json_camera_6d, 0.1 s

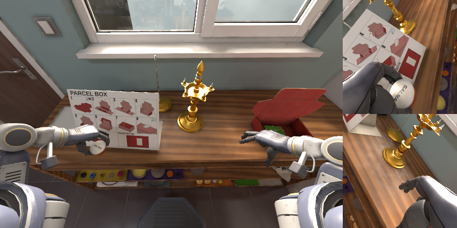R 329 149 500, 0 64 77, -50 -66 56, 96, tips 15 -10 124, 23 103 125, 7 104 125, -10 40 66, -21 39 60. L -296 135 513, 0 64 77, -70 55 -45, 46, tips 15 -15 124, 24 -76 126, 6 -74 126, -10 -42 56, -22 -41 51. Base. Head 0 50. Camera 632, 0 -64 -77
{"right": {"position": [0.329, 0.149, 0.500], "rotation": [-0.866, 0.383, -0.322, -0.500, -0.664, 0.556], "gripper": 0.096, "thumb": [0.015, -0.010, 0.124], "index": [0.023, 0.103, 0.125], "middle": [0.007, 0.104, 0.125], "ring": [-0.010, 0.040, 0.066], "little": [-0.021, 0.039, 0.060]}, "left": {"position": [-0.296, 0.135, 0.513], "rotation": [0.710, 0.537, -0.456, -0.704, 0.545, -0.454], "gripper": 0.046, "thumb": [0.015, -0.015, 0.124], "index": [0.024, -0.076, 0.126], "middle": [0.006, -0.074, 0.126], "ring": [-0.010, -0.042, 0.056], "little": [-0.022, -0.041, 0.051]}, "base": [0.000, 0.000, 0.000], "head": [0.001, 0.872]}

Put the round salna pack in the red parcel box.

{"right": {"position": [0.330, 0.149, 0.500], "rotation": [-0.866, 0.383, -0.322, -0.500, -0.664, 0.556], "gripper": 0.096, "thumb": [0.015, -0.009, 0.124], "index": [0.024, 0.103, 0.125], "middle": [0.007, 0.104, 0.125], "ring": [-0.010, 0.040, 0.066], "little": [-0.021, 0.039, 0.059]}, "left": {"position": [-0.296, 0.134, 0.513], "rotation": [0.710, 0.538, -0.455, -0.704, 0.545, -0.455], "gripper": 0.031, "thumb": [0.016, -0.029, 0.123], "index": [0.023, -0.068, 0.124], "middle": [0.006, -0.066, 0.123], "ring": [-0.010, -0.042, 0.057], "little": [-0.021, -0.041, 0.052]}, "base": [-0.002, -0.062, -0.003], "head": [0.000, 0.872]}
